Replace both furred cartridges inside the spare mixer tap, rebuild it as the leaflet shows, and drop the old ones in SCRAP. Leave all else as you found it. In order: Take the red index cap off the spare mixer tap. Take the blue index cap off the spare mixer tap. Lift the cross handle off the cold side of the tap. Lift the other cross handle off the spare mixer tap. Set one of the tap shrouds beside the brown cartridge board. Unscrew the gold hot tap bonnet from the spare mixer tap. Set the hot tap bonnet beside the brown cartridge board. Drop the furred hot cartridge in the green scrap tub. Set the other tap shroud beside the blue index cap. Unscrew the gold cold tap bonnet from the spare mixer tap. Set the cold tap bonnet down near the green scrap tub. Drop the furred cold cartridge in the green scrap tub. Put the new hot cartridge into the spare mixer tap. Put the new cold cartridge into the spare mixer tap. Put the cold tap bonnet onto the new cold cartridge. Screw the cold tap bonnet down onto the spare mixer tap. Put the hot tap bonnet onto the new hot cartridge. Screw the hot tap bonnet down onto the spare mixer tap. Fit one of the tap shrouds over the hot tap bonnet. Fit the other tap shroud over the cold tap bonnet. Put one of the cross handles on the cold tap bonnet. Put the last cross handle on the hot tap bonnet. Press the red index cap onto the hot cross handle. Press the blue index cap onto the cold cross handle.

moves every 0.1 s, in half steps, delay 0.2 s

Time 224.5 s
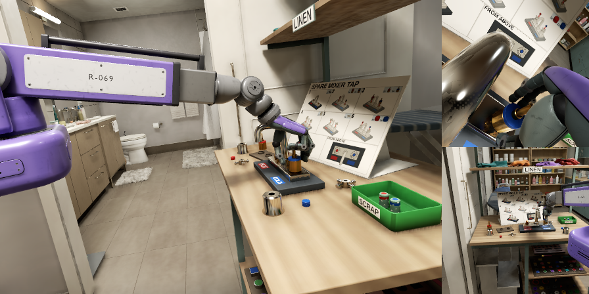C513 R544560429500600498597500525046t515517622i524578623m506578623r491532578l482532570e495505412

R502496498504388499500
R502496500504384499500
R502498500502380500500
R502498500502378502500
R502498498502380502500t500502500i500498500m501498500
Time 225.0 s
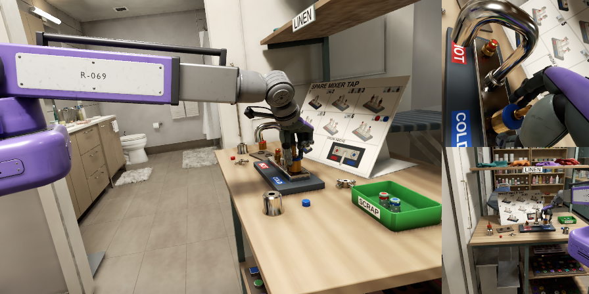C513 R545560429502600500547499588046t515517622i524578623m506578623r491532578l482532570e507505399

R500498498502380502500t500505500i500495500m501495500
R500496498500380502500i500495500
R500496500500378502500t500504500i500494500m500495500
R500498500500378502500t500504500i500494500m500495500
R500498500499380504500t500504500i500494500m500495500
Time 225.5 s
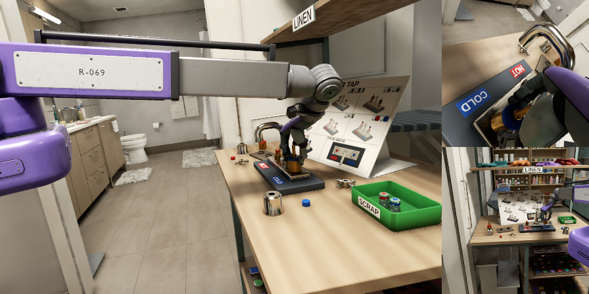C513 R545560429502600502442500581037t515521622i524572623m507573623r491532578l482532570e539506403

R500498500498388502500t500505500i500494500m500495500
R500496500498426502500t499500500i500499500m500498500
R500496498498466502500t500511497i499493499m499496499r500499498l501500499
Rt502522492i498487496m499491496r500499496l501499497
Rt503530488i497482495m499486494l502499496
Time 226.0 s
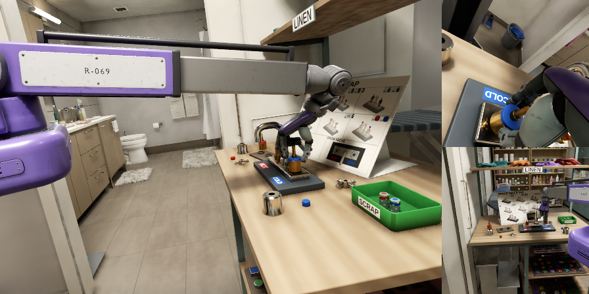C513 R545560429499600502403499523030t515523623i524569624m507569623r491532578l482532570e549507419

Rr500499496l502499496
Rt503529488i498481495m500485494r500499496l502500496
Rr500499496l501499496
Rr500499496l501499496
Rr500499496l500499496
